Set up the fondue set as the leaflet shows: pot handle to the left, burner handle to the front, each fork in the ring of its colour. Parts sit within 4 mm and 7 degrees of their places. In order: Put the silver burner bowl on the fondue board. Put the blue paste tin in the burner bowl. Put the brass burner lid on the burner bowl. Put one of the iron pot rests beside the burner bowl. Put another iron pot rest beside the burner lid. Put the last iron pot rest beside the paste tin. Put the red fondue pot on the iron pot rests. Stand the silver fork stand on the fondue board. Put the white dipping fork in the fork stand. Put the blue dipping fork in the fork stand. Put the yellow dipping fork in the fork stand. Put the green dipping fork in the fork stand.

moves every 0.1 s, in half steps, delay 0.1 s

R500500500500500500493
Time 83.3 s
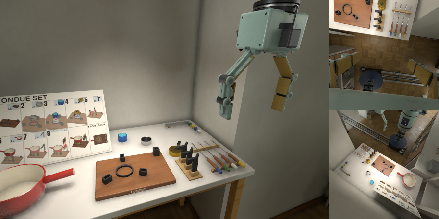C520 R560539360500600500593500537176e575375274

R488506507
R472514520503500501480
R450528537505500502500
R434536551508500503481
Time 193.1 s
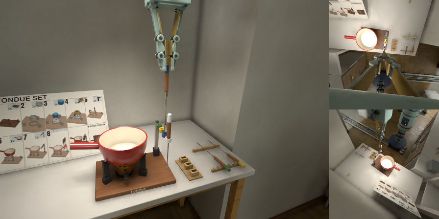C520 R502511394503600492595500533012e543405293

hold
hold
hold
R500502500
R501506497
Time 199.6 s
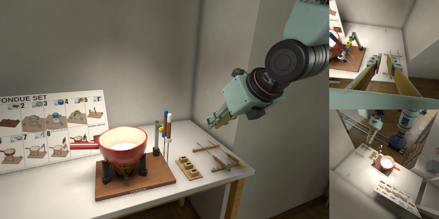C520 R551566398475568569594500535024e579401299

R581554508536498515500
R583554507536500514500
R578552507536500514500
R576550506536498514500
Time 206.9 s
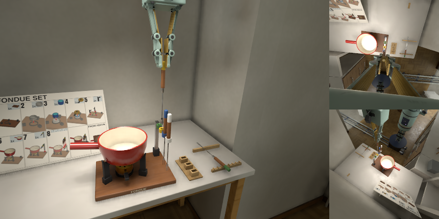C520 R499510403503600491594500533012e540418301

hold
hold
hold
R501500502
R501502502
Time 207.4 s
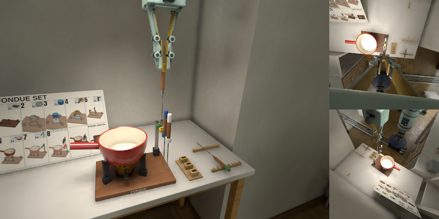C520 R499511403503600492594500533012e540417300

R500508500501502497500
R500510500
R499510498
R502510499502500499500
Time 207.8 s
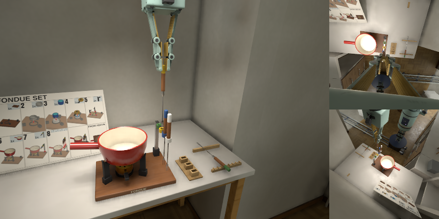C520 R499513403504600492595499532012e540417300

R500510500
R500510500
R500512500
R500508500
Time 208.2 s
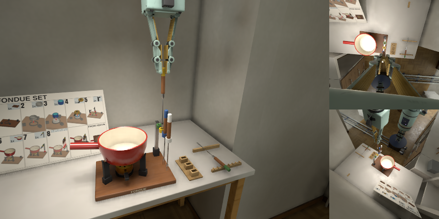C520 R499515403504600493595499532012e540417300

R500502500
hold
hold
R500526500
R500552500
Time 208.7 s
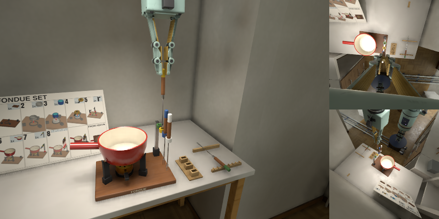C520 R499516403504600493595499532012e540417300

R500570500
R502566499503500501500
R501568497
R500566496505500502500
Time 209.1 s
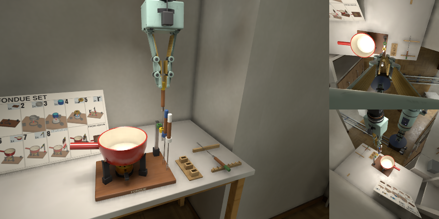C520 R499530403504600493595499532012e539420302

R500558496507500501500
R501546497
R501534497505498502500
R501524497
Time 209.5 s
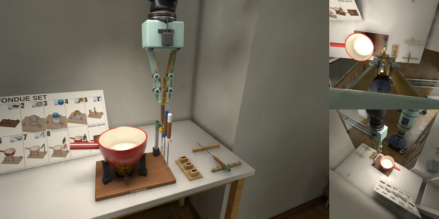C520 R499542402503600496595498532012e539420301

R501508497
R499504503
hold
hold
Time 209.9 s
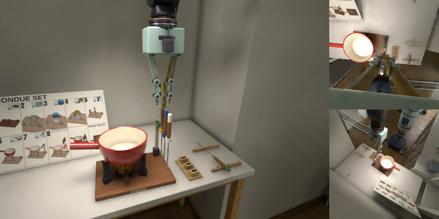C520 R499545402502600497594499533012e539420301

hold
R502508499498500501500
R502516499
R500518500499502503500
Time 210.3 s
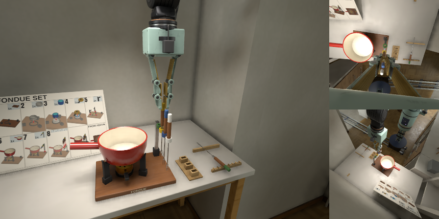C520 R500547402502600496595499533012e539421302

R500514500
hold
hold
hold
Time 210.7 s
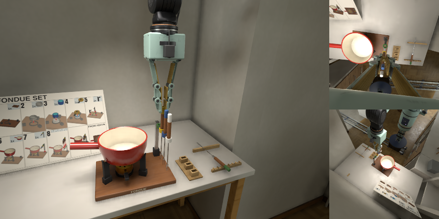C520 R500548402501600496595500532012e539421303

hold
R500502500500500500514
hold
R500500500
hold
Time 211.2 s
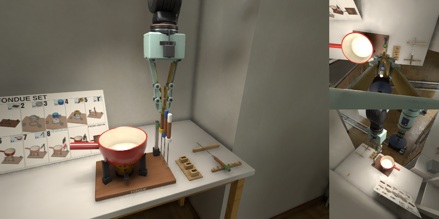C520 R500548402501600496595500532017e539421302

hold
hold
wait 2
R498474501
R501448502
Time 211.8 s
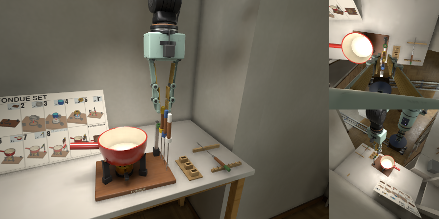C520 R500548402501600496595500532027e539420302

R506440500510498504500
R513456501523498508500
R528476495527500508500
R543498493528500510500
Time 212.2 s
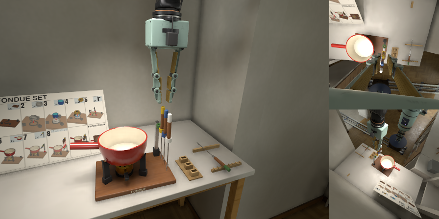C520 R501537402498600507595500533027e544405293

R556520494528500510500
R566528493528500510500
R575534493532500509500
R585538496532500504500
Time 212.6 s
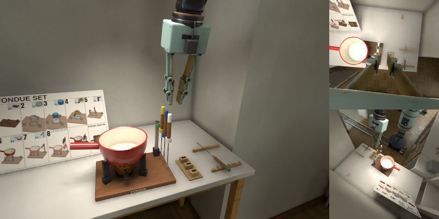C520 R514542401490596527594500533027e554392286

R577528499527502502500
R562522503522504502500
R556518505520504501500
R555520502520502502497
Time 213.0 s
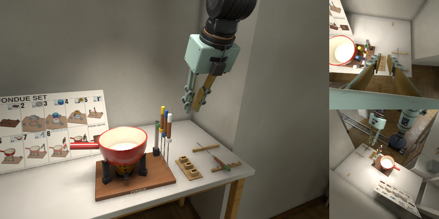C520 R530548401488587548595496531027e561387284

R557532496524500505500
R557538487528498510500
R558542483530494516500
R549546478529492518500
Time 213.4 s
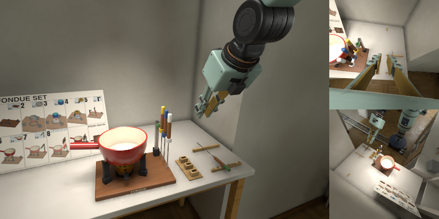C520 R541554399482577562595497531024e570390288

R552546479531492518500
R559546485532494515500
R561550490534498514500
R558554494534498514500
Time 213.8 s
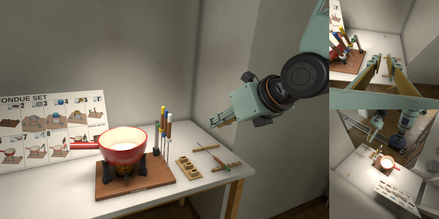C520 R554565395471556578594500535024e581403301

R552556496534498514500
R543556495533498512500
R533556497533500512500
R528558499532500511500
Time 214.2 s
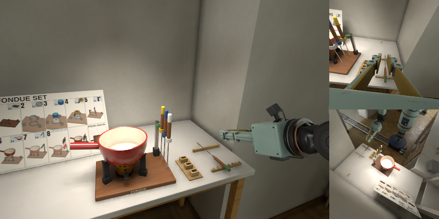C520 R562575394466538586593501536024e592429316

R523562499531500511500
R519564499531500511500
R513564499531498511500
R508562499528498510500
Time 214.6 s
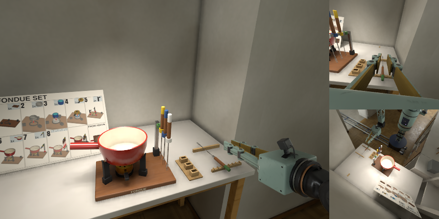C520 R567587394464517592593501537024e598459327

R506556500523500508500
R502544499515500505500
R502532499
R502518499
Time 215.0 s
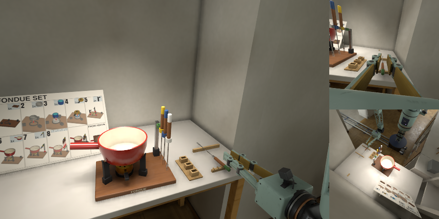C520 R567598394462503593593500538024e600479331

hold
R501502502
hold
hold
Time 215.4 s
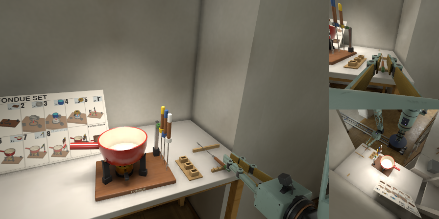C520 R568600394463503593593500537024e600480331

hold
R501518502500498500500
R503536503500494500500
R503544501
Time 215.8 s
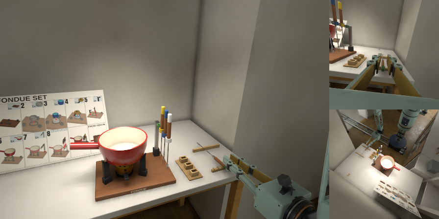C520 R568603394461503592592500539024e602484332

R500540500
R498532501
R500524500
R501512497
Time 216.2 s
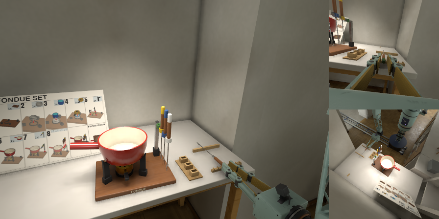C520 R568611394460502592592500540024e603492332

hold
hold
R498500501500500500477
hold
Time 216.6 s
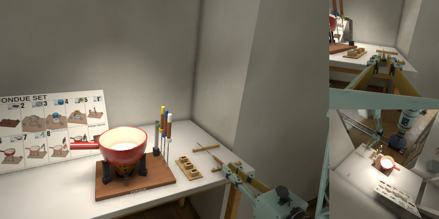C520 R568611394460502592592500540021e603492332

R500500500
hold
hold
hold
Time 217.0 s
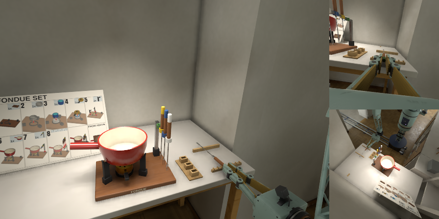C520 R568611394460502592592500540012e603492332

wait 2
R500474500
R500446500497500499500
R494432502487500495500
R487432505480500493500
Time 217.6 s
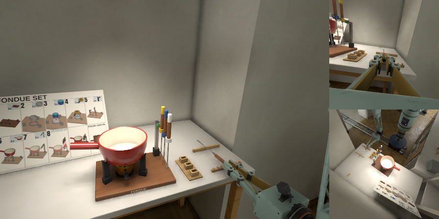C520 R568604394461504592592500540012e602479331

R474432506477500492500
R465432510477500490500
R459434510474500489500
R455434512472502490500
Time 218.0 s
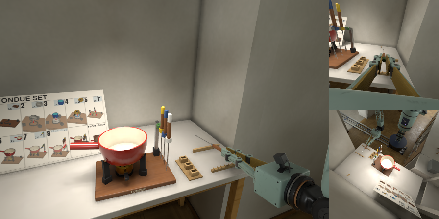C520 R562589396461520590592501539012e594450325

R453434513471502488500
R451432513471502488500
R451432511471502488500
R449428512469502489500
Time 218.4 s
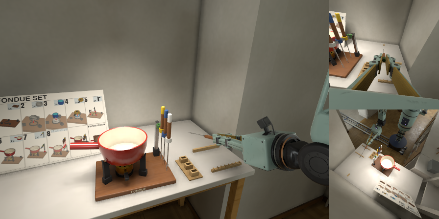C520 R552575398464540585592502538012e582421312

R445426514469502487500
R448422515468502485500
R456420518468504485500
R466420522470506484500
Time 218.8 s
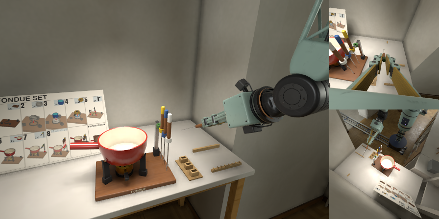C520 R540559402469559574593501537012e572396294

R476420527473510481500
R483426526476512479500
R475434519478508483500
R466446512478504489500
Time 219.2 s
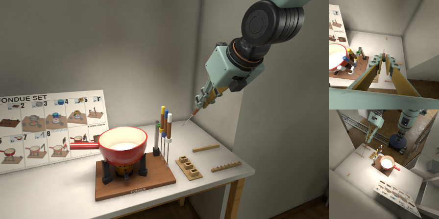C520 R535542407483576563595496531012e565384282

R464456508482500492500
R464464502484498498500
R455472497485498500500
R455470495485496500500
